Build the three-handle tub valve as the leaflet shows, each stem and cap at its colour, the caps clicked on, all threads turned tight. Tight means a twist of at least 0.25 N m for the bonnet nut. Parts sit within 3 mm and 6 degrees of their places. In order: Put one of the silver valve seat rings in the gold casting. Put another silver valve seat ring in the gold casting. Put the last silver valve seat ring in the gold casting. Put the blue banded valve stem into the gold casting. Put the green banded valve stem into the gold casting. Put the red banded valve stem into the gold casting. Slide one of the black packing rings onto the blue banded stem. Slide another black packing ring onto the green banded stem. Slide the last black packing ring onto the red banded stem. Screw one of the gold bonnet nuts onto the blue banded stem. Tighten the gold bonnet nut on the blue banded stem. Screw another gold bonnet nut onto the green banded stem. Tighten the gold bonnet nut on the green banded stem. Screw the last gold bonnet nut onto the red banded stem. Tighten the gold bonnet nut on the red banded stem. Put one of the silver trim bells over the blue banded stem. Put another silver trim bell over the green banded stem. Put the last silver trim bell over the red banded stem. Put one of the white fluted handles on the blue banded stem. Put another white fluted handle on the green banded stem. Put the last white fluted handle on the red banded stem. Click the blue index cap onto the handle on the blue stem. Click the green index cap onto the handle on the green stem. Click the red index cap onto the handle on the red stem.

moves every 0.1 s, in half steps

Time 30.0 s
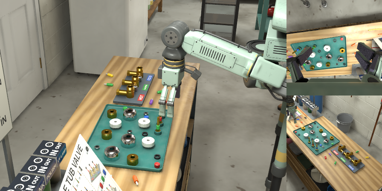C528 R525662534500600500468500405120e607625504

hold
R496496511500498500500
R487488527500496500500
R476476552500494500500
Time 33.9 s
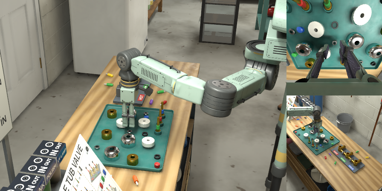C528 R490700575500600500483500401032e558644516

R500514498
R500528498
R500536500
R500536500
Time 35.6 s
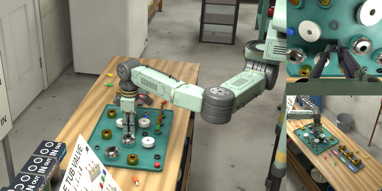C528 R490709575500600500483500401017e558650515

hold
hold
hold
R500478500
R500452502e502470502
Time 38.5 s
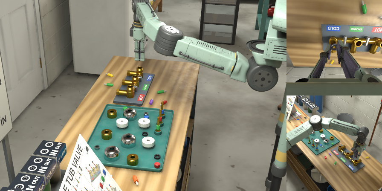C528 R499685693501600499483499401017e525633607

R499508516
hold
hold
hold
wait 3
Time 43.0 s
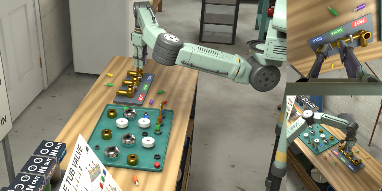C528 R500684671500600501442500419032e523633585

R505502424498536500500e506506427
R506502427500536500500e508506429
R507502425500536498500
R508502427498536498500
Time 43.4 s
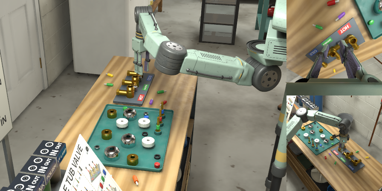C528 R502684655500600501423500437032e525634570

R506504427498536498500
R505506425500536498500e519510433
R507506425500536498500
R507506425500536500500
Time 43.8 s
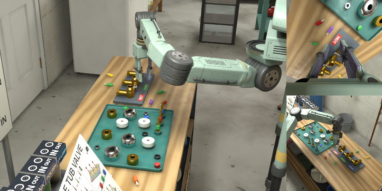C528 R503685639500600501408500460032e529637555

R506508427498536500500
R506510427498536500500
R506512427498536500500e531516441
R506512427500536498500e535514440
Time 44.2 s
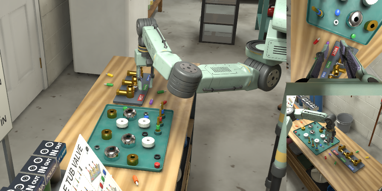C528 R504688624499600500401499485032e535641542

R506512427500536498500
R506514429500534500500
R506532440498530500500
R504546458498522498500
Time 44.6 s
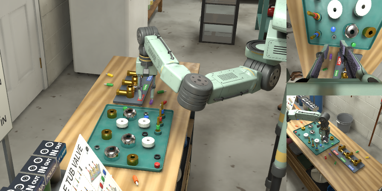C528 R506693610500600500400500508032e542646530

R502550477500514498500
R500540492e507514493
R502524500e502506498
hold
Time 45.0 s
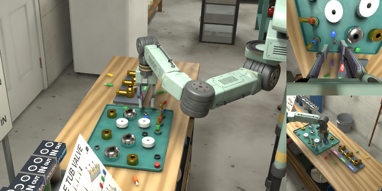C528 R506700609500600501401500512032e544651528

hold
hold
hold
hold
R498512498
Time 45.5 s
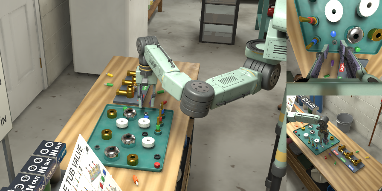C528 R506700609500600500401500512032e544651528

R498526498
R500536498
R500536498
R500530500
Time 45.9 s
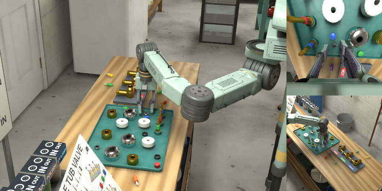C528 R505706608500600500401500512032e544655527

R500522500
R500512500
R500504500
hold
R500500500498500500482
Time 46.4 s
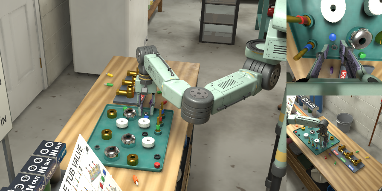C528 R505709609500600500401500512032e544657527

hold
hold
hold
hold
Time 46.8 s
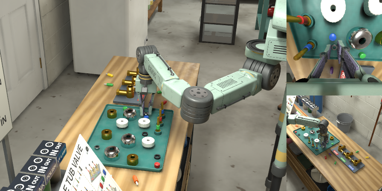C528 R505709609500600500401500512018e544656527

hold
hold
R500500500500500502495
hold
hold
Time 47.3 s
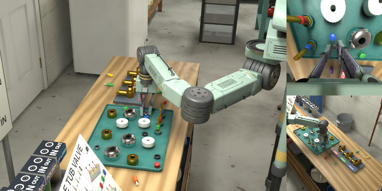C528 R505709608499600500401499512017e544656527

hold
hold
R500478500
R500454500e500472500
R500428500e499454504
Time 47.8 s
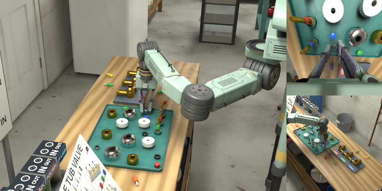C528 R505703608499600500401499512017e544654527

R498412502e496452509
R497410517500500498500e490440520
R493422536e484424534
R486450564e470434555
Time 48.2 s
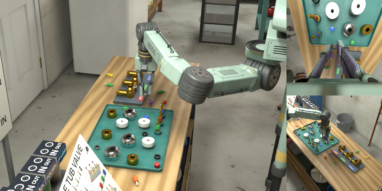C528 R504686613500600500401500512017e542641531

R481472588e455462572
R478488604e446484586
R479496606e449492592
R477502609e454496595
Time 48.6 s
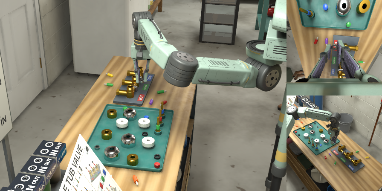C528 R500683635501600499401501512017e532635549

R477504607e461496598
R477504609e467498599
R479502606e473500599
R479502600e480502594
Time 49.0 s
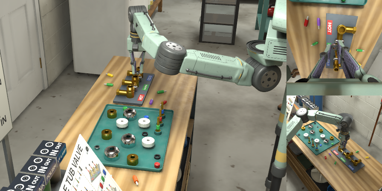C528 R496684654501600499401501512017e525635570

R481504588e486502584
R486510560
R491512536
R495510515
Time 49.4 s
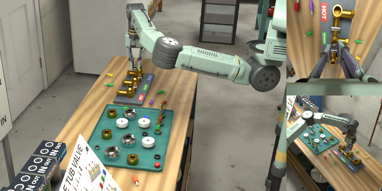C528 R493685669500600500401500512017e523636584

hold
hold
hold
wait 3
R500518500
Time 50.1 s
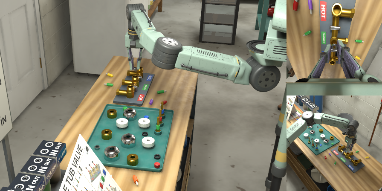C528 R493686669500600500401500512017e522636584

R502534500
R502540500
R500532502
R500520502
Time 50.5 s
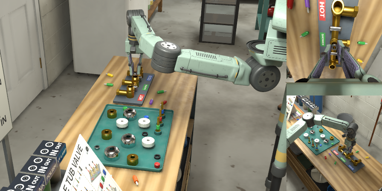C528 R493693669500600500401500512017e522640584

hold
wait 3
R500500500
R500502500
R500504500e502494498
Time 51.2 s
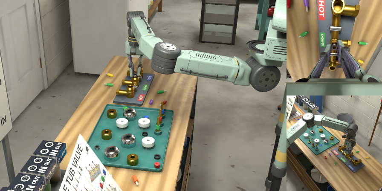C528 R493694669500600500401500512017e522641584

hold
R500502500
R500504500
R500506500
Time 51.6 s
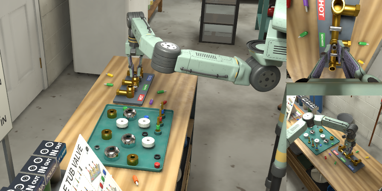C528 R493694669500600500401500512017e522640584

R500506500
hold
hold
hold
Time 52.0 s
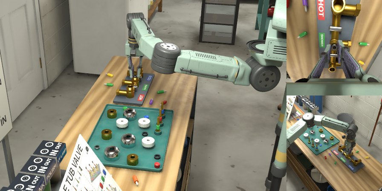C528 R493695669500600500401500512017e522640584

R500500500500500500510
hold
hold
hold
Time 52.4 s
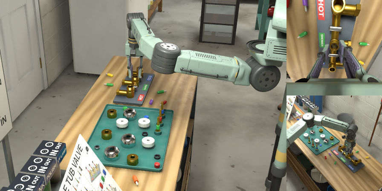C528 R493695669500600500401500512027e522640584

hold
hold
R499478496500500500505
R498460488
R491458465
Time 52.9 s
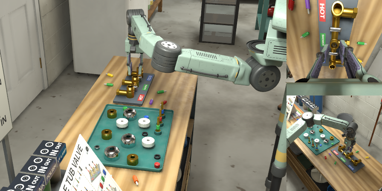C528 R493691668500600500401500512031e522639583

R483472438e508486449
R474486413e512492428
R473496399e516498417
R472502393e519504414
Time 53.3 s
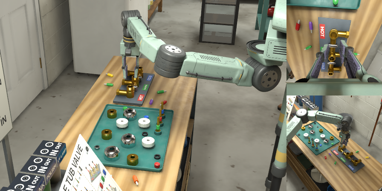C528 R488687651500600500401500512032e524637569

R472502393e523502420
R470502392e525506423
R470502390e528506427
R472502391e531506430
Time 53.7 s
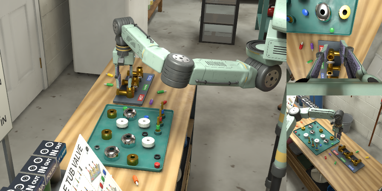C528 R482688626500600500401500512032e530638552

R472504393e532510434
R470506392e532512438
R470508392e534506444
R472508391e534504448
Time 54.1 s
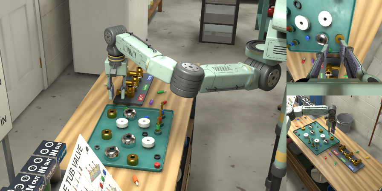C528 R476689603500600500401500512032e536640539

R472508393500500500500e533508452
R470510390e532508457
R470510394
R472510391
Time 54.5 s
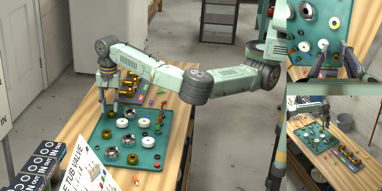C528 R470691583500600501401500512032e543642530

R472510393
R470510394e522504477
R471510396e513500485
R474514401e512504487
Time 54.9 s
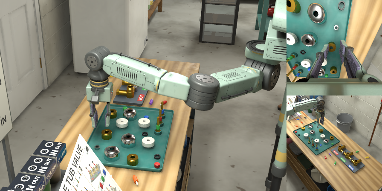C528 R464693558500600501401500512032e547644526

R479520417
R486528450
R493532477
R499522494
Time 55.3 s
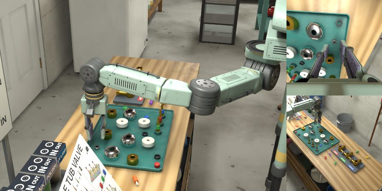C528 R461698549500600501401500512032e548647524

hold
hold
hold
hold
R500514500
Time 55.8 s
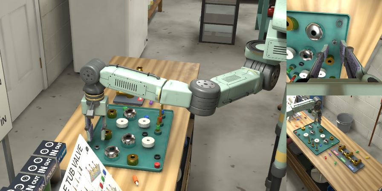C528 R461699549500600500401500512032e548648524

R500528500
R500538500
R500536500e500512498
R500532500
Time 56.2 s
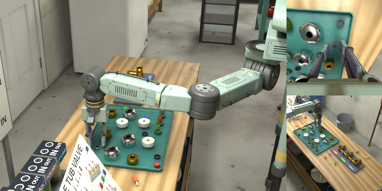C528 R461707549500600500401500512032e548651524

R500524500
R500514502
hold
hold
R500498500500500500482
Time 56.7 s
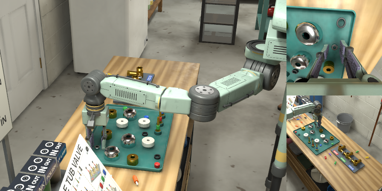C528 R461710549500600500401500512032e548652523

hold
hold
hold
hold
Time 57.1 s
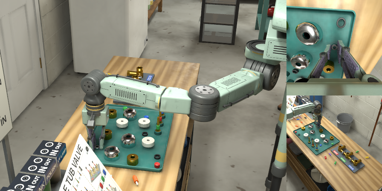C528 R461709549500600500401500512018e548652523

hold
R500500500500500500495
hold
hold
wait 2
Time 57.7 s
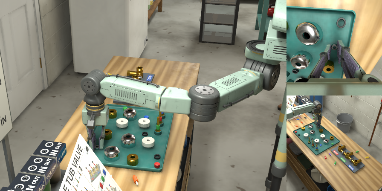C528 R461709549500600500401500512017e548652523

R500478500
R500454502
R502430510
R507424525e496458509
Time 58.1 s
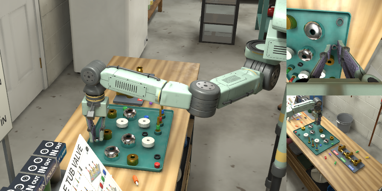C528 R462699550500600500401500512017e548649524

R516438558e494460511
R526458587e492474512
R529472604e491482514
R530476608
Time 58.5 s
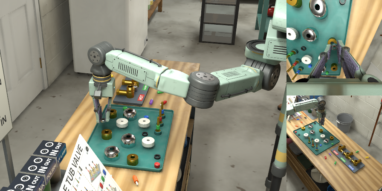C528 R467690568500600500401500512017e547642526

R530478610
R530480608e477486529
R531482612e473484536
R530484608e473484538
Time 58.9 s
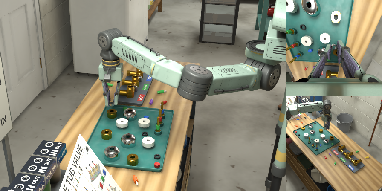C528 R473686591500600500401500512017e542639532

R532486610e470488543
R532490608e469490547
R530494610e468490553
R531496612e467494558
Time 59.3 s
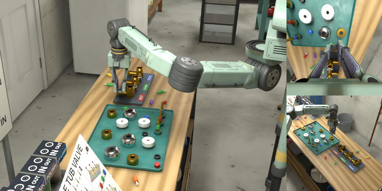C528 R480684614500600500401500512017e535637542

R531500612e468494562
R530502610e468496566
R529502602e472496565
R527502591e476498562
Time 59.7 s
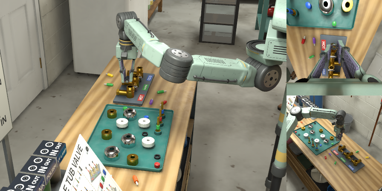C528 R486684637500600500401500512017e529636556

R519508565e484500544
R510512541
R503508516
hold
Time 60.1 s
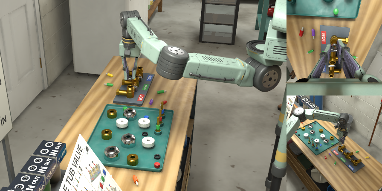C528 R488686644500600500401500512017e526636563

hold
hold
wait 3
R500518500
R500534502
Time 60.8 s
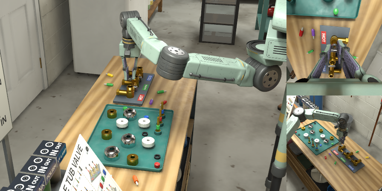C528 R488687644500600500401500512017e526637563

R500540500
R500530500
R500518500
R500508500
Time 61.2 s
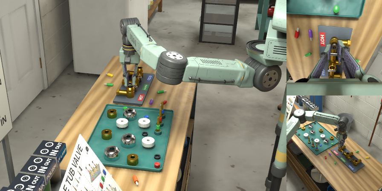C528 R488694644500600500401500512017e525640562

hold
hold
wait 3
R500502500
hold
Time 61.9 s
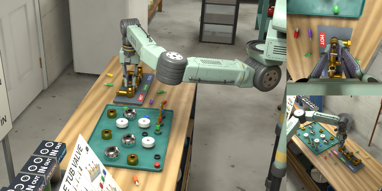C528 R488694644500600500401500512017e525641562

R500504500
R500504500
R500504500
R500504500
